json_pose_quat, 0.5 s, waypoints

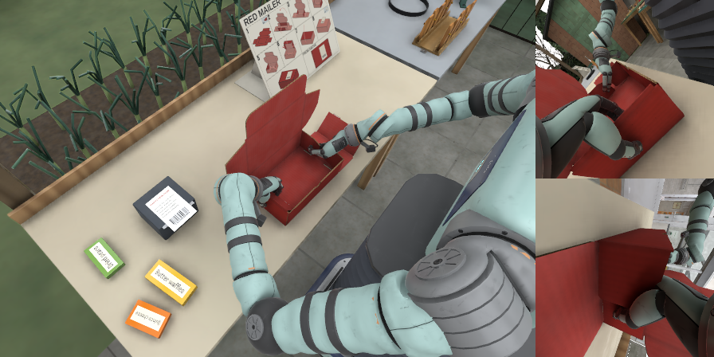R 445 -122 36, 77 -2 -64, 4 100 1, 0, tips 13 33 104, 18 42 105, 4 43 104. L 430 105 44, 0 -9 -100, 4 99 -9, 36, tips 13 -16 104, 18 -63 105, 4 -66 105. Base. Camera 166 457 829, 33 -42 -84, -76 -65 3
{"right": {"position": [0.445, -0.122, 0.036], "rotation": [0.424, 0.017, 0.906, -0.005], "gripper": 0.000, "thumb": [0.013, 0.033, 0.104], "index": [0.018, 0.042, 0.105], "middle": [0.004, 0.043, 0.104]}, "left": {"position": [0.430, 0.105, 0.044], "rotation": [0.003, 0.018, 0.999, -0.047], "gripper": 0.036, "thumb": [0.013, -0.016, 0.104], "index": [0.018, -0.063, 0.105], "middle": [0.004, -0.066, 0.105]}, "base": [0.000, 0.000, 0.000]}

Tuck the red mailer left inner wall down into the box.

{"right": {"position": [0.445, -0.123, 0.031], "rotation": [0.429, 0.018, 0.903, -0.007], "thumb": [0.020, 0.058, 0.091], "index": [0.016, 0.023, 0.095], "middle": [0.004, 0.038, 0.101]}, "left": {"position": [0.430, 0.117, 0.030], "rotation": [0.000, 0.018, 1.000, -0.024], "gripper": 0.014, "thumb": [0.013, -0.029, 0.102], "index": [0.017, -0.051, 0.103], "middle": [0.004, -0.057, 0.104]}}
